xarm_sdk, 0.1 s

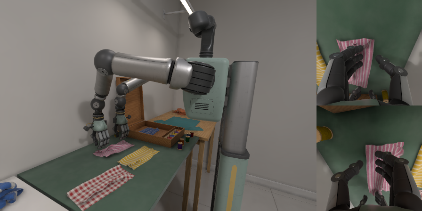R 559 -53 54, -2 1 -100, -98 22 2, 29, tips 0 -24 145, 23 22 147, 0 23 147, -23 22 146. L 599 109 53, -3 0 -100, 98 -21 -3, 29, tips 0 25 145, 23 -23 146, 0 -22 146, -23 -23 147. Base. Camera 39 819 437, 29 -94 -16, -95 -30 5
right.set_servo_cartesian([558.5, -52.5, 54.4, 178.9, 0.1, -102.4])
right.set_gripper_position(197)
right.move_thumb(0.0, -24.1, 145.1)
right.move_index(23.0, 22.2, 146.9)
right.move_middle(0.0, 22.7, 147.1)
right.move_ring(-23.0, 22.3, 146.3)
left.set_servo_cartesian([598.7, 109.1, 53.3, -178.5, 0.5, 77.7])
left.set_gripper_position(197)
left.move_thumb(0.0, 24.5, 145.1)
left.move_index(23.0, -22.7, 146.4)
left.move_middle(0.0, -22.4, 146.3)
left.move_ring(-23.0, -23.0, 146.7)
base.move(0.0, 0.0, 0.0)

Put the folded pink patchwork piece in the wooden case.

right.set_servo_cartesian([558.2, -52.4, 53.0, 178.8, 0.1, -102.7])
right.move_thumb(0.0, -24.6, 145.2)
right.move_index(23.0, 22.3, 147.2)
right.move_middle(0.0, 22.6, 147.1)
right.move_ring(-23.0, 22.7, 146.4)
left.set_servo_cartesian([598.7, 108.5, 51.9, -178.5, 0.5, 77.7])
left.set_gripper_position(196)
left.move_thumb(0.0, 23.5, 145.2)
left.move_index(23.0, -23.0, 146.5)
left.move_middle(0.0, -22.7, 146.4)
left.move_ring(-23.0, -23.1, 146.8)
base.move(0.0, -0.2, 0.0)
